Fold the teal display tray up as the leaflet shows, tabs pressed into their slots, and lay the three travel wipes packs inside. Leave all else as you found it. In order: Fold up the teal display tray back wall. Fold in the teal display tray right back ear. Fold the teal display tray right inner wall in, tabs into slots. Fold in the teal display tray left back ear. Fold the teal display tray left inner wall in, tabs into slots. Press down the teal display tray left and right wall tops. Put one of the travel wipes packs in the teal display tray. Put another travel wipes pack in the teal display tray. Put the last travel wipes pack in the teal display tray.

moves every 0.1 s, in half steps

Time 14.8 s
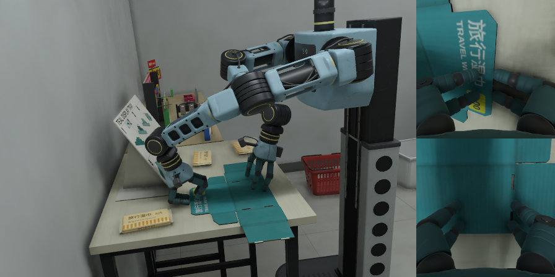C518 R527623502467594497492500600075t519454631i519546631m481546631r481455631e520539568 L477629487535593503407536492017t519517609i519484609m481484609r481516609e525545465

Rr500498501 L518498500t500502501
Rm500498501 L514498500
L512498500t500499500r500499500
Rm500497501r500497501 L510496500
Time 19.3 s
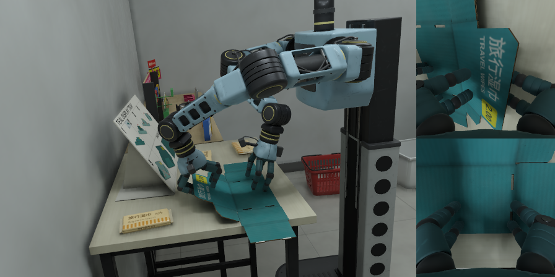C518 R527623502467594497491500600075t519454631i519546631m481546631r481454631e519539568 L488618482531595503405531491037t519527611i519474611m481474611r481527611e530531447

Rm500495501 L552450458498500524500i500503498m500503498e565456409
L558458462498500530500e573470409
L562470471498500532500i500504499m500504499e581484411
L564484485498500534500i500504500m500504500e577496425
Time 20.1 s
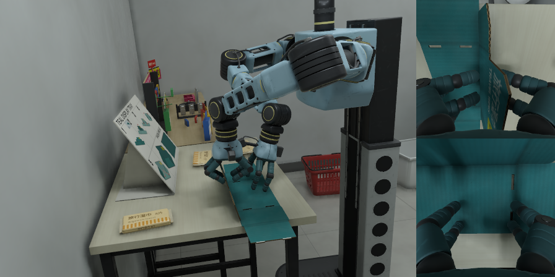C518 R527623502467594497491500600075t519454631i519546631m481546631r481455631e519539568 L505611475495600499401495491015t519518607i519487603m481487603r481516606e553526421

L530530504500500522500t500491494i500512495m500512495r500488492e528530480
L516526502500500516500t500501502i500493507m500493507r500506507
L508524502500502512500t500498503i500493508m500493508
L502520500t500498503r500507507
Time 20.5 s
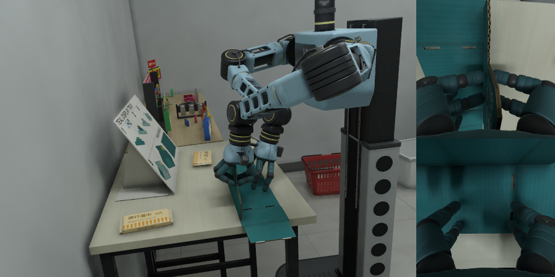C518 R527623502467594497491500600075t519454631i519546631m481546631r481455631e519539568 L509615476483599499402483490009t519514608i519489606m481489606r481514606e557530418

Rr500492499 L498514500t500499502r500502503
Rm500494501 L496508498t500498498i500505498m500505498r500494497
L494506498t500494494i500512492m500512492r500487491
Rr500492500 L492502498t500491491i500516487m500516487r500484487
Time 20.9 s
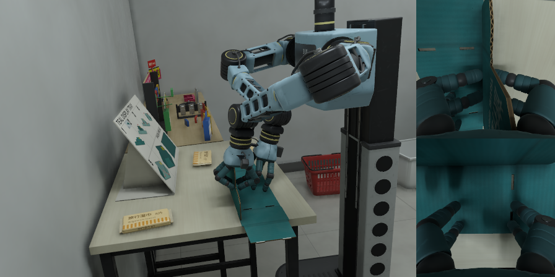C518 R527623502467594497491500600075t519454631i519546631m481546631r481454631e520539568 L508617476482598499402482491005t519512607i519491606m481491606r481512607e556531419

L492500498t500493494i500511491m500511491r500488491
Lt500493497i500509495m500509495r500489493
Lr500489494
hold
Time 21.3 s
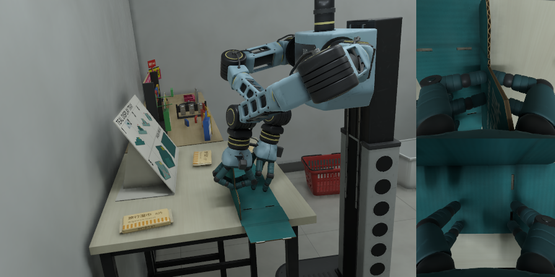C518 R527623502467594497491500600075t519454631i519546631m481546631r481454631e520539568 L507617476482598499402482491000t519509606i519495604m481495604r481509606e556531419

Lr500489492
Li500510493m500509493
Li500510492
R500508498t500507493i500488487m500487487r500512487
R502492498500500502500t500513485i500485484m500485484r500517483
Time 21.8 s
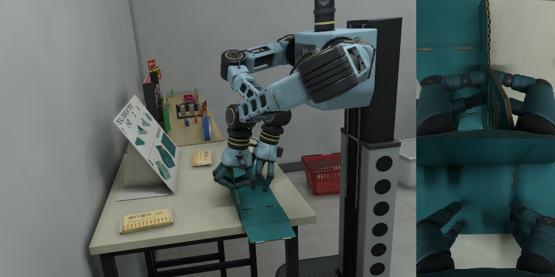C518 R527623502467594497491500600071t519456630i519543629m481544630r481454629e520539568 L507617476482598499402482491000t519509607i519495605m481495605r481509607e556531419

R496476510496498500500t500516482i500485483m500484483r500517483
R488456530488496496500t500512486i500490488m500505504r500511488
R474454556480494492500t500500499i500498498m500499498r500501499
R457456576474494488500t500505499i500490496m500487492r500510496
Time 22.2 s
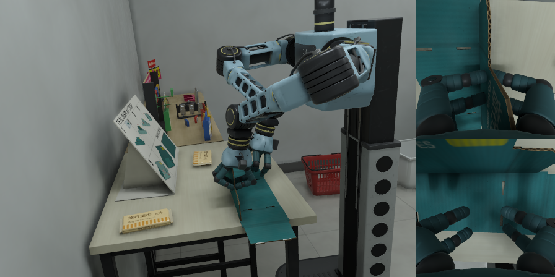C518 R525618505469595492489505599040t519472613i519528613m481535622r481472613e516536575 L507617475482598499402482491000t519509607i519495605m481495605r481509607e556530419

R443460586474492486500t500501499i500500499m500492491r500501500
R431464589472492484500t500507496i500492496m500496502r500509496 Lt500494496m500510492
R427470585472492486500t500500498i500502499m500504500r500498499
R425478577472492486500t500502499i500497498m500497496r500502498
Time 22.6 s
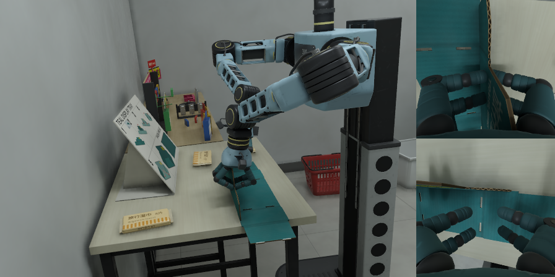C518 R515612519478594475486522596031t519475612i519523611m481527616r481477611e514531602 L507617476483598499402482491000t519509607i519495605m481495605r481509607e556530419

R428490559476494488500t500498499i500504500m500500494r500496499
R432500537i500503500r500497500
R448518520492498496500m500502499
R470540508e498516498
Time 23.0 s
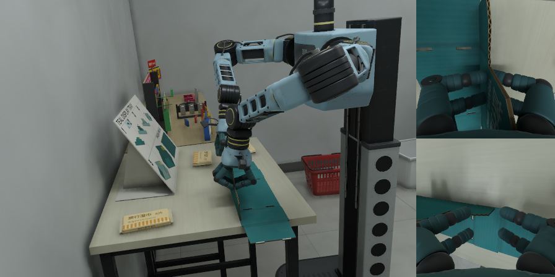C518 R503611527484592464484533593036t519474611i519526611m481526611r481474611e517532617 L507617476482598499402482491000t519509607i519495605m481495605r481509607e556530419

R492552502e496522488
R508550502e496524488 Le500506498
R524536502
R538520506 Li500510491m500510491
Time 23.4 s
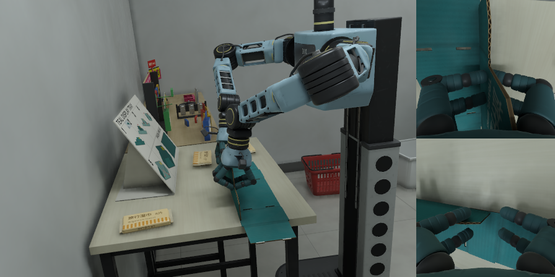C518 R503619527484592464484534593037t519474611i519526611m481526611r481474611e516536615 L507617476483598499402483491000t519509607i519495605m481495605r481509607e556531419

R550510502
R558504496
R560502482
R556502466
